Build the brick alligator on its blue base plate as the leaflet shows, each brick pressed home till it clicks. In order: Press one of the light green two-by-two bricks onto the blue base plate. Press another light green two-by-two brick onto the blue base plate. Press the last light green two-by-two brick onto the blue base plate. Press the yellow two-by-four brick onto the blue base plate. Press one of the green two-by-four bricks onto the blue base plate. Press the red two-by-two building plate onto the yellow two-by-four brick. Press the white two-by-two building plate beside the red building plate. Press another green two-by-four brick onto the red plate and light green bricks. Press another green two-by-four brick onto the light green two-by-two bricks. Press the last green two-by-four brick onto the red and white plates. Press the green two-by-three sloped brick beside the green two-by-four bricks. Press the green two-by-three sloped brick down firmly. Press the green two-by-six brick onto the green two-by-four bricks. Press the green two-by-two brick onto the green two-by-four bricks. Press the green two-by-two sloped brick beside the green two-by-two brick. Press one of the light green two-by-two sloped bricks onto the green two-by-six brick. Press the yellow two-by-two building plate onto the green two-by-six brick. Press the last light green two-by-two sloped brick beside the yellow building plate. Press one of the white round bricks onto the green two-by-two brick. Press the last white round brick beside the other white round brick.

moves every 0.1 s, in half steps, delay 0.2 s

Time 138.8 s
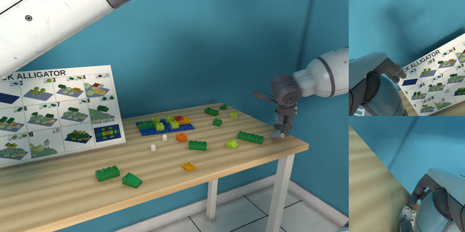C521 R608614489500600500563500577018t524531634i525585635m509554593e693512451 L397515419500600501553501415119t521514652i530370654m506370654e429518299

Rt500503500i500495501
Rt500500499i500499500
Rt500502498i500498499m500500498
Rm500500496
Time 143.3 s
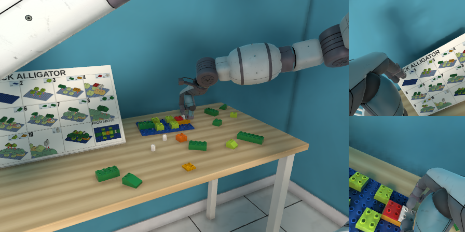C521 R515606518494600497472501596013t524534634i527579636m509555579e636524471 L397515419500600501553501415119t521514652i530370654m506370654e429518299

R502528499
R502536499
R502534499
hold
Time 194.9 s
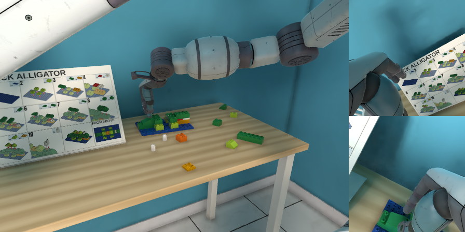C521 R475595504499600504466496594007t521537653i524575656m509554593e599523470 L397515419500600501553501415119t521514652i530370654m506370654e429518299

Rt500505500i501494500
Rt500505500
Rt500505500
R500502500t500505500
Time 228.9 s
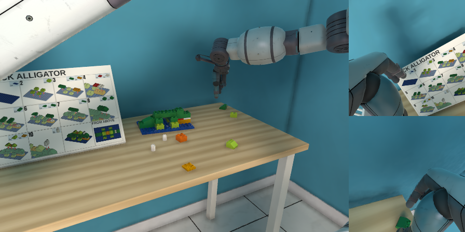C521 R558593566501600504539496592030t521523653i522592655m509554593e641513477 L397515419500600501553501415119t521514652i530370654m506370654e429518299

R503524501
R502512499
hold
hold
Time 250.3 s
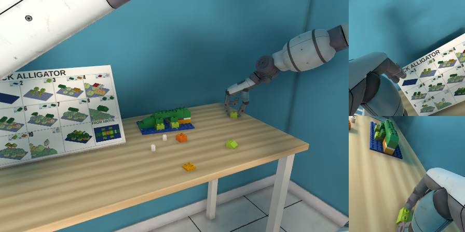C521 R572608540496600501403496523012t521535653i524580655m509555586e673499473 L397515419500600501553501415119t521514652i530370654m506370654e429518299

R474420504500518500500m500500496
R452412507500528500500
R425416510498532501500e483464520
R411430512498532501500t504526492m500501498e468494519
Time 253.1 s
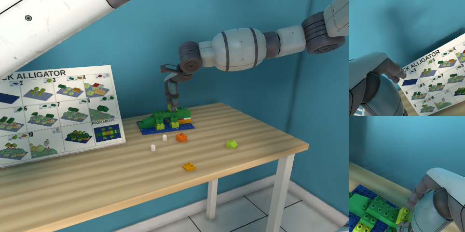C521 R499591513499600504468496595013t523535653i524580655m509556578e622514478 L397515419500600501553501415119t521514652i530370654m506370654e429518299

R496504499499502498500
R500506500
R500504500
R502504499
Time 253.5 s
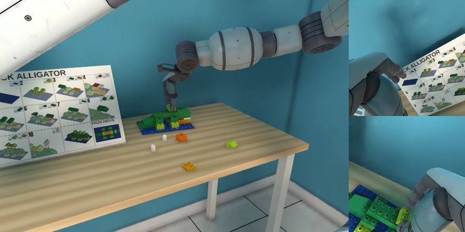C521 R498591514501600502470498595013t523535653i524580655m509556578e619514478 L397515419500600501553501415119t521514652i530370654m506370654e429518299

R501504497
R504504499
R504504501
R503504503
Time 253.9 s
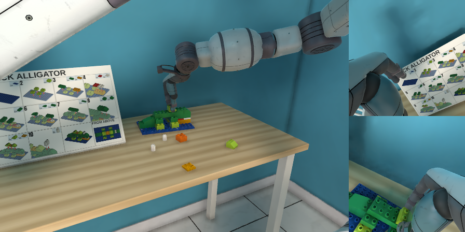C521 R499592514501600502471498596013t523535653i524580655m509556578e619515478 L397515419500600501553501415119t521514652i530370654m506370654e429518299

R502504506
R499504504
hold
R498502501
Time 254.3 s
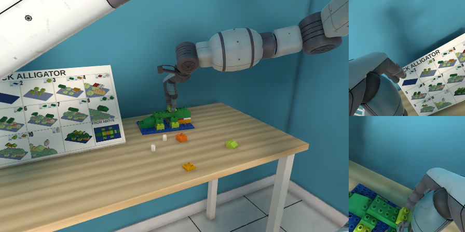C521 R499592514501600502471498596013t523535653i524580655m509556578e619515478 L397515419500600501553501415119t521514652i530370654m506370654e429518299

R499504498
hold
R500506500
R500510500
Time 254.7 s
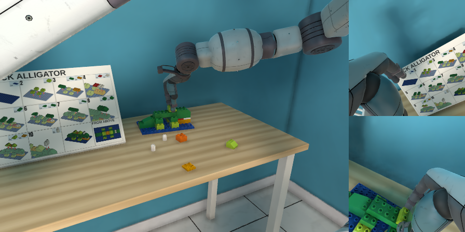C521 R499592514501600502471498596013t523535653i524580655m509556578e619515478 L397515419500600501553501415119t521514652i530370654m506370654e429518299

R502516499
R502524499
R500530500
R500530500
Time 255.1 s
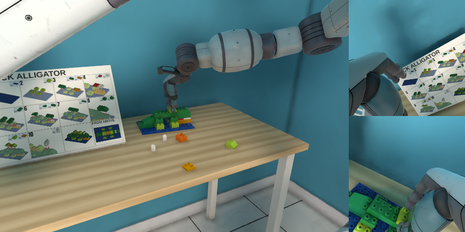C521 R499593514501600503471498596013t523535653i524580655m509556578e619515478 L397515419500600501553501415119t521514652i530370654m506370654e429518299

Rt501525492i503475491
hold
hold
R502514499t502520494i503480494
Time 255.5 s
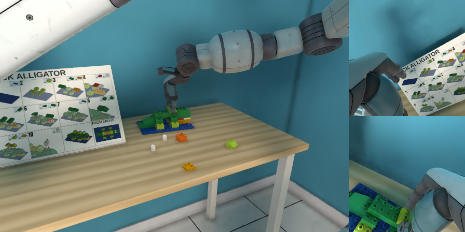C521 R499593514500600503471497596013t522535653i523580654m509556578e619516477 L397515418500600501553501415119t521514652i530370654m506370654e430518298

R500502500t501508498i501493498
R500500500500500500500t500500501i500500501
Rt500499500i500501500
R500500500
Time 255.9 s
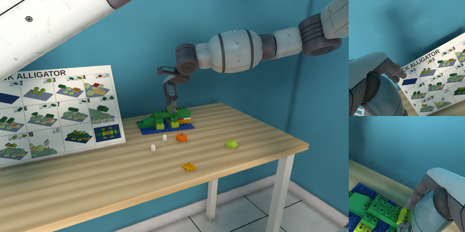C521 R499593514501600502471498596014t521533653i523580654m509556578e619516477 L397515419500600501553500415119t521514652i530370654m506370654e429518298

R500498500t500500499i500501499
R500496500t500499500i500502500
R499490498t500494500i499507500m500499504e502488506
R500474494500498500500t500490500i498509500m500498508
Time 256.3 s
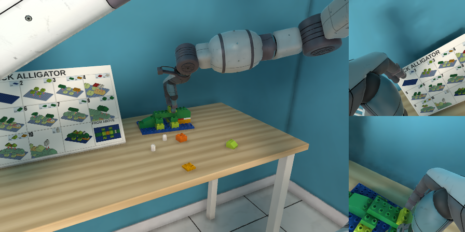C521 R499593514501600503471498596017t521531653i523582654m509556578e619516477 L397515419500600501553501415119t521514652i530370654m506370654e429518299

R501460491t500493500i499507500m500498509
R502468493t500497500m500500508
Rm500501506
Ri500501500m499501504
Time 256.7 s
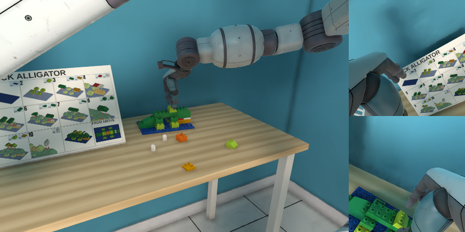C521 R499587513500600503470497595029t521523653i522591654m509553587e620513479 L397515419500600501553501415119t521514652i530370654m506370654e429518299

Rm499500503
hold
Rm500500501
Rt500499501i499502501
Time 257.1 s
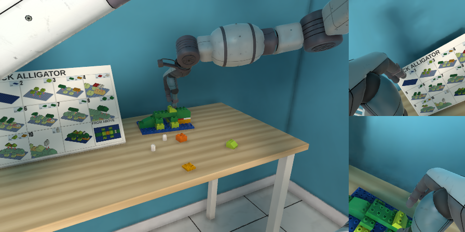C521 R499586513501600503470497595030t521523653i522592654m508554592e621513479 L397515419500600501553501415119t521514652i530370654m506370654e429518299

Rt500492502i499511502
Rt500479502i499524501
Rt500471500i500526499
Rt501476497i501524496
Rt501484497
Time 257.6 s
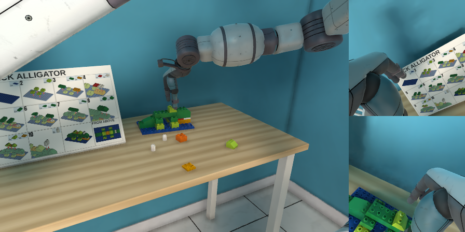C521 R499586513501600503470497595054t521508655i521611656m508554593e621513479 L397515419500600501553501415119t521514652i530370654m506370654e429518299

hold
Rt500496499
hold
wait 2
R506500473500498500500t500507501i500490502
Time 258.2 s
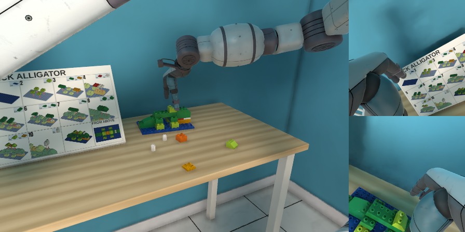C521 R499586513501600503470497595085t522487652i522629653m508554593e621513479 L397515419500600501553501415119t521514652i530370654m506370654e429518299

R511500444500496500500t500511501i500486502
R516504413500492500500t500513501i500485501e523510494
R517504398498490501500t500511500i500489500e523510493
R520504388497490499500t500511500i500490500e522514491
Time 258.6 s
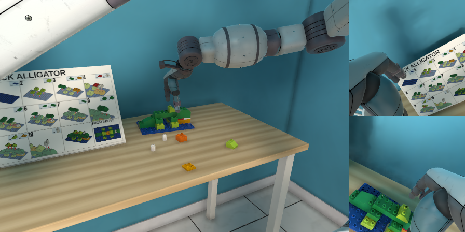C521 R500586505500600503468497595070t522495653i522618654m508554593e622514478 L397515419500600501553501415119t521514652i530370654m506370654e429518299

R519508384497490499500t500510500i500490496e517520488
R521512384497490499500t500509497i501489490e512524486
R519512384497490499500t501510491i502490486e510524484
R519512384497490499500t502511484i503491485e506526481
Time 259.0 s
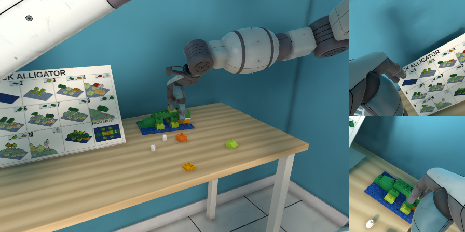C521 R504587482500600502461498592049t522509653i522602652m508554593e627517477 L397515419500600501553501415119t521514652i530370654m506370654e429518299

R519516384497490499500t501508485i501497492e502528480
R522522386497490499500t501505490i501497496e499532477
R520526386497490499500t500502497i500501500e496536476
R518534389497490499500t500504500i500497499m500500499e493540473
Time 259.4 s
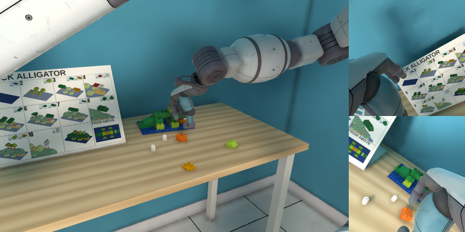C521 R508589461500600502456499590031t524521638i525592636m508554593e629523473 L397515419500600501553501415119t521514652i530370654m506370654e429518299

R516542394498490501500t500500499i500499499m500501500e490540470
R515550411500492500500t500499500i500501500e494538470
R512556433499492498500t501504497i501496499m500500498e495532472
R507554462t500500499i500499500m500499500e499524479
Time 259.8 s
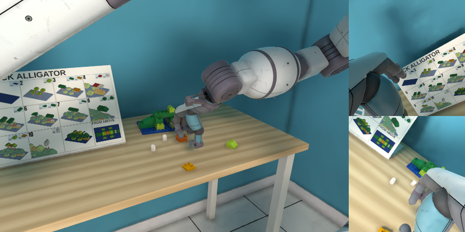C521 R512597436500600501449499586028t524525635i525590635m508555593e628530467 L397515419500600501553501415119t521514652i530370654m506370654e429518299

R502544487498498501500t500500499i500499500e502514487
R501526497t500499500i500502500m500500501
R502512499i500501500
R500502500
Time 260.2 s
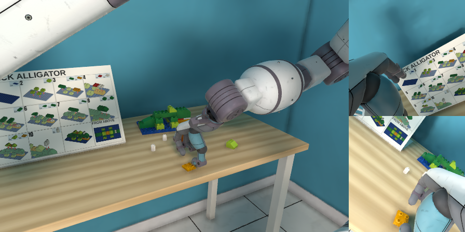C521 R513607429500600500446500584026t524525633i525589635m508554592e627536463 L397515419500600501553501415119t521514652i530370654m506370654e429518299

hold
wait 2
R499516503500496500500
R499528504500494500500
R501532504
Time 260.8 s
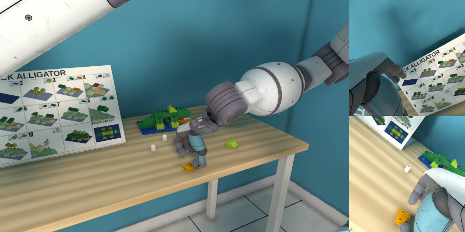C521 R513608429500600500446500584027t524525633i525590635m508554593e628536462 L397515419500600501553501415119t521514652i530370654m506370654e429518299

R501524502500498500500
R500518500
R498510501
R500506500
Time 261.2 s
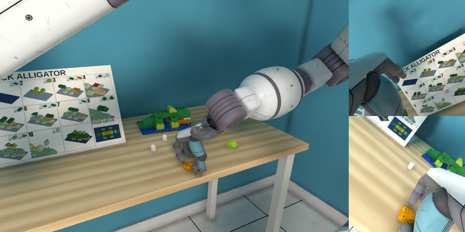C521 R513613430500600500444500583027t524525633i525590635m508554593e629537461 L397515419500600501553501415119t521514652i530370654m506370654e429518299

hold
Ri500502501
hold
R500504500t500502500i500500501
Rt500505500i500496501
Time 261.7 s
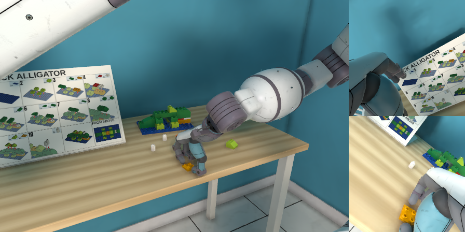C521 R513614430500600500444500583026t524525633i525590634m508554593e629537461 L397515419500600501553501415119t521514652i530370654m506370654e429518299

hold
Rt500504500i500496501
Ri501496501
Rt500502500
Rt500502500i501496501
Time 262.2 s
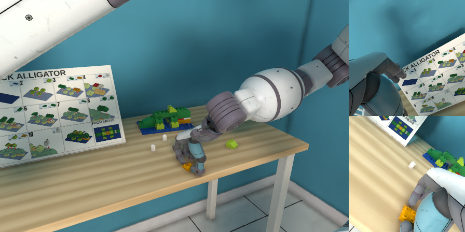C521 R513614430500600500444500583020t524530633i525587634m508554593e629537461 L397515419500600501553501415119t521514652i530370654m506370654e429518299

Rt500503500i500496501
Rt500503500i500496501
Rt500503500i500496501
Rt500500499i500499500
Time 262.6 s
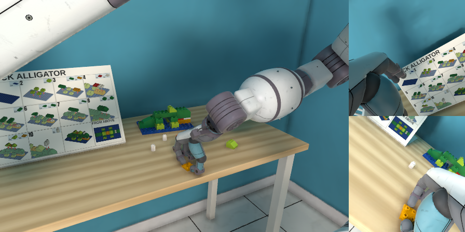C521 R513614430500600500444500583015t524533633i526582634m508554593e629537461 L397515419500600501553501415119t521514652i530370654m506370654e429518299

Rt500501499i500498499m500500497
Rt500503499i500497499m500500496
R502498499m500500496
R502488499m500500497e496492508
R501466502e496486514
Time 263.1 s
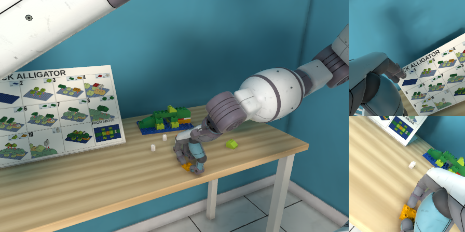C521 R513614430500600500444500583013t524534633i526581634m508554590e629537461 L397515419500600501553501415119t521514652i530370654m506370654e429518299

R497446509500502500500t500504499i500496499m500500498e495482518
R491434530500506500500i501496499m500500498e497474522
R485432557500508500500t500505498i501495498m500500498e496466527
R479438583499510498500t501506498i501494498m500500497e495460531
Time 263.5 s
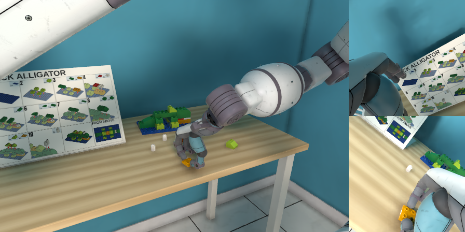C521 R513608430500600500444500583013t524534633i526580635m508554587e628535463 L397515419500600501553501415119t521514652i530370654m506370654e429518299

R476454594499510498500t501507498e495464529
R472464602500510500500t501507497i501493497m500501497e494466527
R473470604500510500500t500508497e494466525
R473476604500510500500e493468523
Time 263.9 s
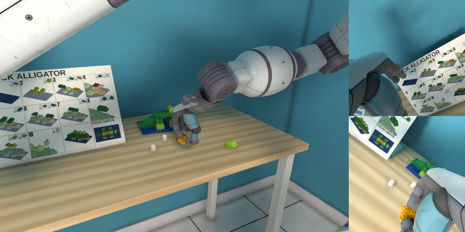C521 R509596445500600500450500586013t524534634i526580635m508554584e627528469 L397515419500600501553501415119t521514652i530370654m506370654e429518299

R472478606500510500500t500509497i501491497m500500498e490472520
R473482605500510500500e489474516
R472484606501510502500e486476515
R472490606503508501500t501509496m500500498e482478514
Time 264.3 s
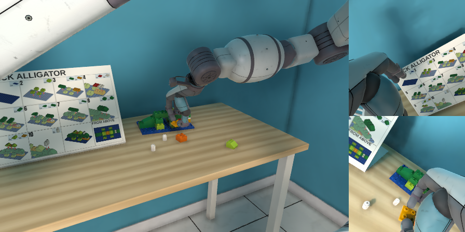C521 R503591467501600500456501590013t524534634i526580635m508555581e626521474 L397515419500600501553501415119t521514652i530370654m506370654e429518299

R472492608503510501500e477482514
R472494606501510502500e474484511
R473496604501510502500e469484508
R476502594502508499500e470488506
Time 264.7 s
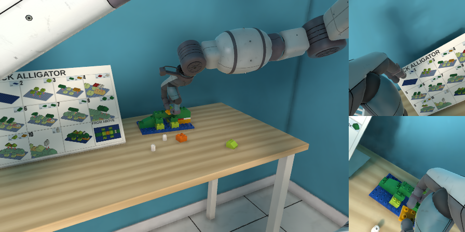C521 R498588489501600500462500592013t524534634i526580636m508555579e621517477 L397515419500600501553501415119t521514652i530370654m506370654e429518299

R481508578502506499500e472494503
R486520549501504502500e480502498
R493524523
R498520507503502501500
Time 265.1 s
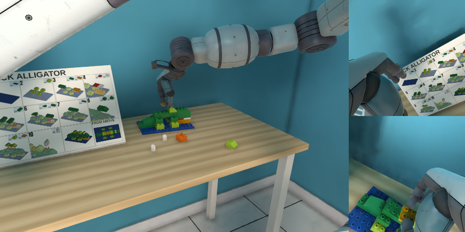C521 R492589508501600499468501595013t524534634i526580636m508555579e615514478 L397515419500600501553501415119t521514652i530370654m506370654e429518299

hold
hold
hold
R503502501498502507500
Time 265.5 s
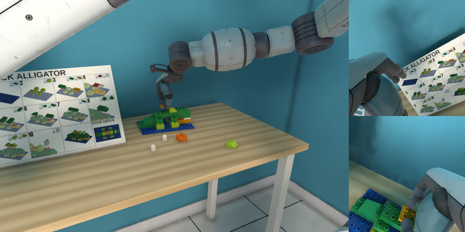C521 R492592512500600500469500595013t524534634i526580636m508555579e613515478 L397515419500600501553501415119t521514652i530370654m506370654e429518299

R503504503498506513500
R505510503497506511500
R502518499
R502520499
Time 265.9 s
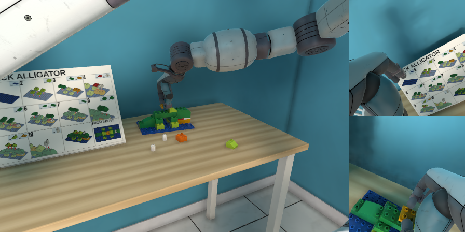C521 R492592512496600499471499596013t524534634i526580636m508555578e615516477 L397515419500600501553501415119t521514652i530370654m506370654e429518299

R499518496
R499512498
R500508500
R501504504
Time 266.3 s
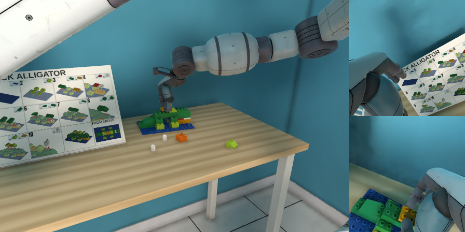C521 R492596512494600499472500596013t524534634i526580636m508555578e616518476 L397515419500600501553501415119t521514652i530370654m506370654e429518299

R501502504
hold
R501504502
R501510502
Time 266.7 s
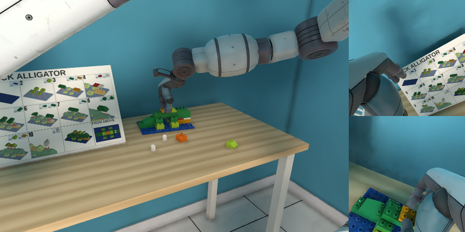C521 R492597512493600499472499596013t524534634i526580636m508555578e616519476 L397515419500600501553501415119t521514652i530370654m506370654e429518299

R500518500
R502528499
R502536499e494510496
R500532500
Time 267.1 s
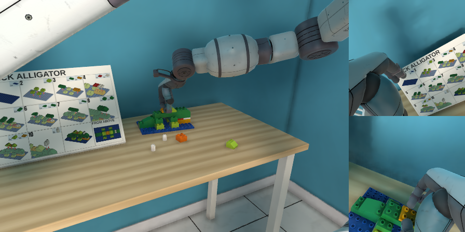C521 R492597512493600499472499596013t524534633i526580636m508555578e616519475 L397515419500600501553501415119t521514652i530370654m506370654e429518299

hold
hold
Rt501506499i501493498m500500501
R500524500t500503500i500496499
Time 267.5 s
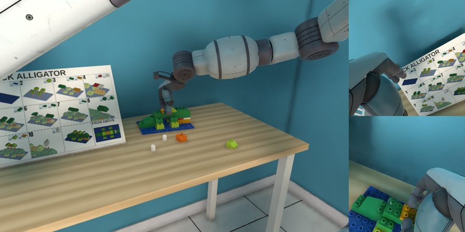C521 R492599512493600499472499596013t524534632i526581635m508555578e615519475 L397515418500600501553501415119t521514652i530370654m506370654e430518298

R500512500t500501500i500499501
R500500500500500500500t500500499i500500501m500500499
R500498500i500501501m500500499
Rt500499500i500501500
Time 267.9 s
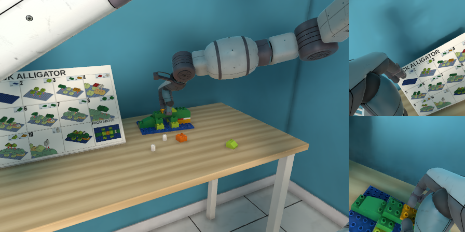C521 R492599512493600499472499596014t524534633i526581634m508555579e615520475 L397515419500600501553500415119t521514652i530370654m506370654e429518299

R500496500t500498500i500501500
Rt500496500i500503500
R499496498t500492501i499507500m500499504
R499492498t500494501i499507500m500499507
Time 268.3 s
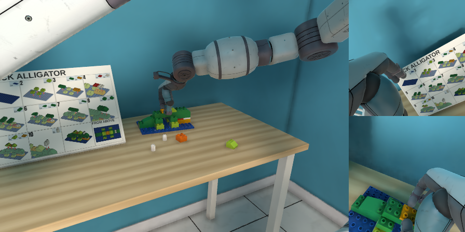C521 R492599512493600499472499596016t524533632i526583635m508555578e616520475 L397515419500600501553501415119t521514652i530370654m506370654e429518299

R502472499500496500500m500500507
R502456499500492500500m500500508e513474515
R502464499m500500507
Rm500500506
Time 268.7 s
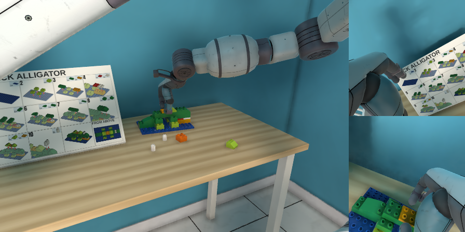C521 R492596512493600499471499596026t524526633i525590635m508554585e617519476 L397515419500600501553501415119t521514652i530370654m506370654e429518299

hold
hold
hold
hold
